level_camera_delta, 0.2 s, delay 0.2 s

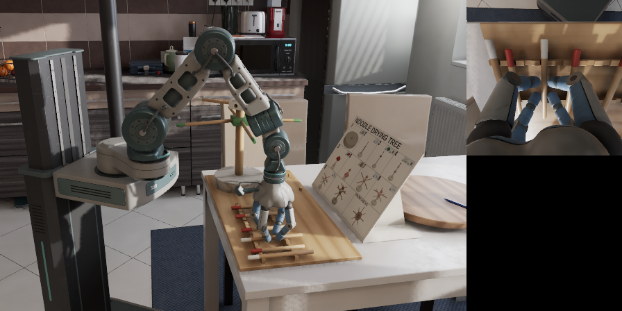R 117 644 1159, 0 100 0, 56 0 83, 27, tips 0 -23 158, 23 0 158, 0 23 157, -22 0 157. Base. Camera 1439, 0 34 94, 100 -1 0

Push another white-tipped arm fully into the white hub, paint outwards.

R501509501500500500501t500500500i501500501m500501501r499500500 B500500500
